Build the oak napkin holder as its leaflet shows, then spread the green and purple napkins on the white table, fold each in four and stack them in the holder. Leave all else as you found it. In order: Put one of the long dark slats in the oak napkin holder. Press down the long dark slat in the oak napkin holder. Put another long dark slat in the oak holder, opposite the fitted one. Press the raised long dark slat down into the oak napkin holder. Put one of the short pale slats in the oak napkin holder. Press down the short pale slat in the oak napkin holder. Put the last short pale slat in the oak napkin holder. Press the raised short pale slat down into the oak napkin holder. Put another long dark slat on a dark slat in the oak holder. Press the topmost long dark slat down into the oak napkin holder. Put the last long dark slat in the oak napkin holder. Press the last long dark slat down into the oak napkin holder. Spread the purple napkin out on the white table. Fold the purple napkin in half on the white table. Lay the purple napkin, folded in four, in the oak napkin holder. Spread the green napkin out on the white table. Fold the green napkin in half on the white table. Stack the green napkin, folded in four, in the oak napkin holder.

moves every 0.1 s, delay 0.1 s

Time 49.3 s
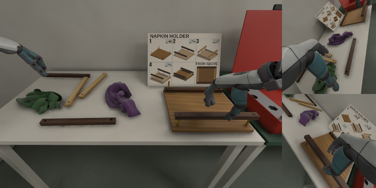C535 R571582343500600500450500587065t521515653i530601655m506601655e669530243 L396556355500600500429500430119t522514652i530370654m506370654e333547246 E500535

R500500501500481500500t500488500i500511500m500511500e500498500
R500500501500482500500t500489500i500511500m500511500
R500500500500482500500t500489500i500511500m500512500
R500501500499481500500t500489500i500511500m500512500
R500500501499481500500t500491500i500509500m500510500
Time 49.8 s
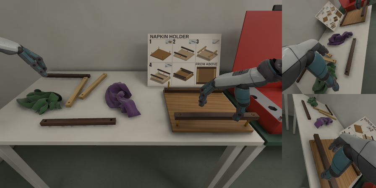C535 R571582343500600500426500567097t521499653i530617655m506617655e668530245 L396557355500600500429500430119t522514652i530370654m506370654e333547246 E500535

R500501501500482500500
R500501501500482500500
R500500500500482500500e495496511
R500500500499481500500
R500500501499482500500
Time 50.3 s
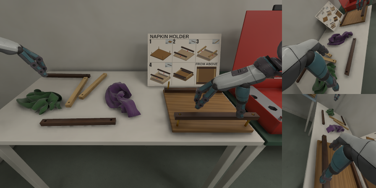C535 R571582344500600500407500537116t521490653i530626655m506626655e667530250 L396557355500600500429500430119t522514652i530370654m506370654e333547246 E500535

R500500501500483500500
R500501501500485500500
R500504500500490500500
R500508500499494499500
R500511500
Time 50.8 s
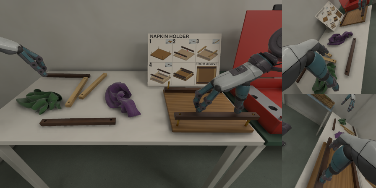C535 R571583344500600500400500509116t521490653i530626655m506626655e664530256 L396556355500600500429500430119t522514652i530370654m506370654e333547246 E500535

R500513500
R501515500500500500500
R501516500t501500500e501500499
R501518500
R501520501
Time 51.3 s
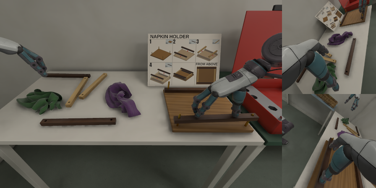C535 R571589344502600500400502506116t521489653i530626655m506626655e664531258 L396557355500600500429500430119t522514652i530370654m506370654e333547246 E500535

R501519500
R501519500t501501501
R501519500
R501519500t501502501
R501520500t501502501
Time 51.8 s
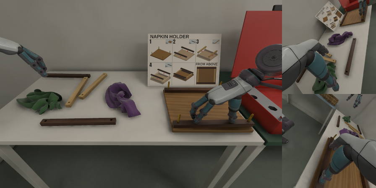C535 R571596344501600500400501506117t521489653i530626655m506626655e664533258 L396557355500600500429500430119t522514652i530370654m506370654e333547246 E500535

R501523500
R501524501t502503501i501499500
Ri501501500
Rt501511503i501496501m500498500
Rt501522505i500488503m500493500
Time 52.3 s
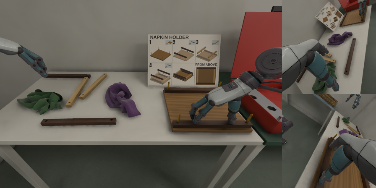C535 R571597345499600501400499506119t521487652i529626654m506626655e664534259 L396557355500600500429501430119t522514652i530370654m506370654e334547247 E500535

R501520500t501523505i500487503
R501503500t501517504i500490502m500497500
R501482501t501506502i501497501m500505500e501491498
R500463501t501492498i501506499m500508500e500486498
R499453499m500507500e500488498
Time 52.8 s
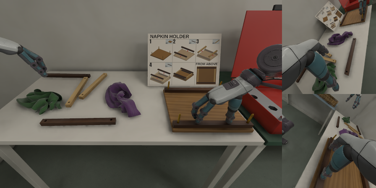C535 R571594344500600499400500506098t521501656i530619656m506621655e664532257 L396557355500600500429500430119t522514652i530370654m506370654e333547245 E500535

R500469498e500492498
hold
hold
hold
hold
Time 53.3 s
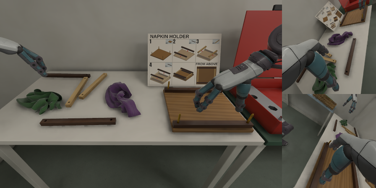C535 R571581344500600500400500506119t521488652i530627655m506628655e664529257 L396556355500600500429500430119t522514652i530370654m506370654e333547246 E500535

hold
R499499500
hold
hold
hold
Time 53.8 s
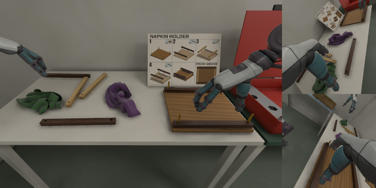C535 R571581344500600500400500506119t521488652i530627655m506628655e664528257 L396556355500600500429500430119t522514652i530370654m506370654e333547246 E500535

hold
R494488502t500506501i500498500m500498500
R487478506t500509501i500494500m500494500
R472483514500501500500t500512501i500492500m500491500
R460494521500502500500t500511500i500493499m500489500e480488536
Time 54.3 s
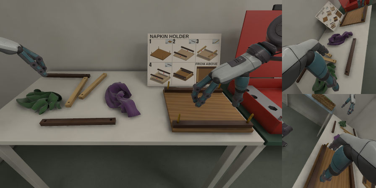C535 R567575346500600500400500507107t521495654i530621656m506624655e662527260 L396556355500600500429500430119t522514652i530370654m506370654e333547246 E500535

R453500525500502500500t500510500i500493499m500489500e476487540
R453500525500502500500t500510500i500492500m500489500e474489540
R453500524500502500500t500510500i500490500m500489500e474491537
R453499525501502501500t500510500i500489500m500489500e471491537
R453501524501502501500t500509500i500489500m500489500e469492536
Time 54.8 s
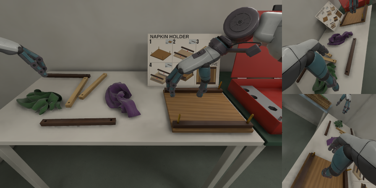C535 R542574359501600499401501510076t521511654i530608655m506607655e650521280 L396557355500600500429500430119t522514652i530370654m506370654e333547246 E500535

R453500525501503500500t500508500i500490500m500489500e469491533
R453500525t500508500i500490500m500488500e465492534
R453500525501502500500t500508500i500489500m500488500e464493532
R453501525501502501500t500509500i500493500m500494500e463494530
R453500525501502501500t500508500i500494500m500495500e460495530
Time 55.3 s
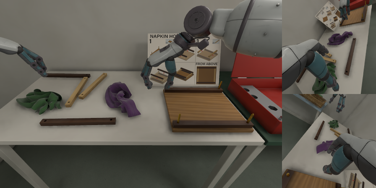C535 R516574372501600499401501514047t521523654i530591655m506590655e631516299 L396556355500600500429500430119t522514652i530370654m506370654e333547246 E500535

R453500524501502500500t500503500i500496500e459496528
R453500524501502500500i500498500e458497526
R453502525501503501500t500506499i500494499m500497499e458500524
R453501526t500502500i500499500m500500499e455499523
R454501525501502500500e453498521
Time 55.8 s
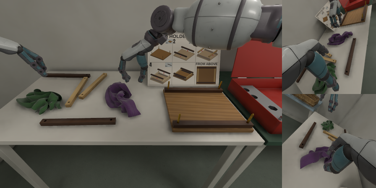C535 R491574386500600499402500518034t521530653i530585654m506585654e608514315 L396556355500600500429500430119t522514652i530370654m506370654e333547246 E500535

R453499525501502500500m500501500e452501519
R453501524501502500500t500499500e451503517
R453502525501503500500e450504514
R454500526e448503512
R454500525501502500500e445505510
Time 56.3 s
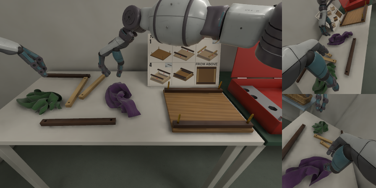C535 R465574399500600499402501522035t521530654i530586655m506586654e581515325 L396557355500600500429500430119t522514652i530370654m506370654e333547246 E500535

R453500525501502500500e441508508
R453501525502502500500e440510505
R453502525502503500500e436513502
R454506525e431521498
R460517520501502501500e438525496
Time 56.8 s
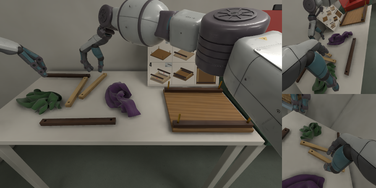C535 R440574413500600499403501526036t521530653i530586655m506586654e547521329 L396556355500600500429500430119t522514652i530370654m506370654e333547246 E500535

R469532513
R482536507
R493534501
R500520500
R501506500
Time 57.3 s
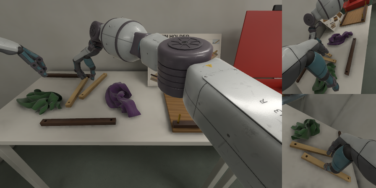C535 R428590417500600499404500527036t521530653i530586655m506586654e525534327 L396557355500600500429500430119t522514652i530370654m506370654e333547246 E500535

R500500500
hold
R500502501
R503511502500500499500
R505520504
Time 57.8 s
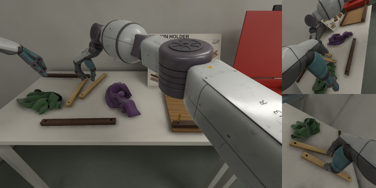C535 R428591417500600500404500527036t521530653i530586655m506586654e526535327 L396557355500600500429500430119t522514652i530370654m506370654e333547246 E500535

R505524504
R503522503
R502519501
R500515500e499505500
R500509500
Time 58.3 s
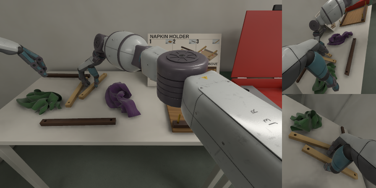C535 R430602419500600500404500527036t521530653i530586655m506586654e525541327 L396557355500600500429500430119t522514652i530370654m506370654e333547246 E500535

R500503500
hold
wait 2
Rt500503500i500497500m500499501
R500500501t500506500i500494500m500495501
Rm500492500
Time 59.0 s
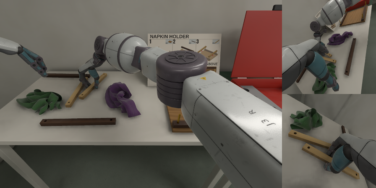C535 R430604419501600500404501527034t521531653i530584655m506586655e525542327 L396557355500600500429500430119t522514652i530370654m506370654e333547246 E500535

R501500501500499500500t500505500i500494500m500494500
Rt500505500i500495500m500494500
R500500499t500502500i500499500m500499500
Rt501513496i500492497m500496498
R500499499t503525491i500484494m500492496
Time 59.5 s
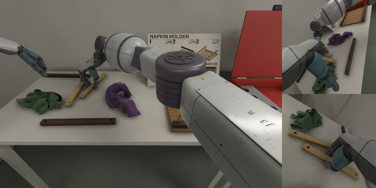C535 R430604419500600500403500526022t521536654i530578655m506578655e525542327 L396557355500600500429500430119t522514652i530370654m506370654e333547246 E500535

R500490499t503528490i500482493m500491496
R500477500m500491496
R500462500t503528490i499481493m500490496
R500452499500501500500
R505448498500503500500t503527490e511468501
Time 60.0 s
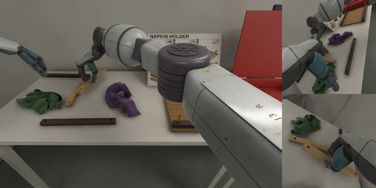C535 R430592419500600500403500526018t521539653i530577654m506578654e525537327 L396557355500600500429500430119t522514652i530370654m506370654e333547246 E500535

R511451496500505500500e525467502
R523467493500510500500t503526491i499483494m501491497e547474506
R532484490500515500500e564481505
R538494488500518501500t503525491m501492496e566480503
R538497487500518501500t502524491i500484494m500492496e559474497
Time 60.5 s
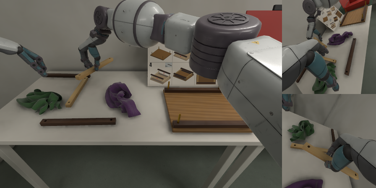C535 R441574415501600501410501544018t521539653i529577654m506578655e544523329 L396557355500600500429500430119t522514652i530370654m506370654e333547245 E500535

R537497486500518500500t502523492i500484495
R537498485499518500500m500492497
R538497487499519501500t503525491i500483494e539470488
R539498488499519500500e533469486
R538497488499518500500e530472485
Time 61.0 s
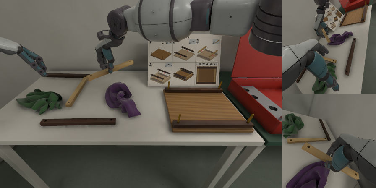C535 R462574408500600500431500572018t521539653i530577654m506578654e572507325 L396557355500600500429500430119t522514652i530370654m506370654e333547245 E500535

R537499488500518500500e528474484
R538498489500518500500e524474484
R538498490499519499500e525484486
R539498491499519499500e526496490
R539500492500518500500e529503491
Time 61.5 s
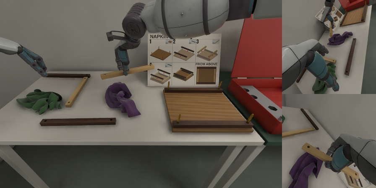C535 R483573402500600500460500591018t521539653i530577654m506578654e588494317 L396557355500600500429500430119t522514652i530370654m506370654e333547246 E500535

R539499493500518500500e529507492
R539499493499519499500t503524492
R539499493499519499500
R539500493500518499500e523508492
R540500493500518499500e524511492
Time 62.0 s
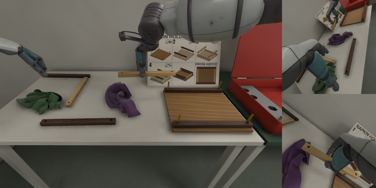C535 R505572397499600500493500600018t521539653i530577654m506578654e603495311 L396557355500600500429500430119t522514652i530370654m506370654e333547246 E500535

R540501494499519499500e519503491
R539499494499519499500e515497490
R539499493499518499500e517503491
R539500493499518499500e519512493
R540500495499519499500
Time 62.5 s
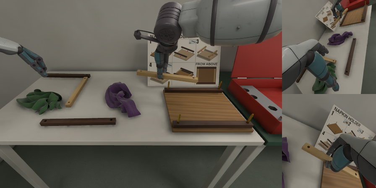C535 R526572393500600500528500596018t521539653i530577654m506578654e615498306 L396557355500600500429500430119t522514652i530370654m506370654e333547246 E500535

R541502494499519499500
R539500493499518499500e514500490
R539500493499518499500e513497489
R539500494499519499500e512498490
R540500494499519500500e512502491
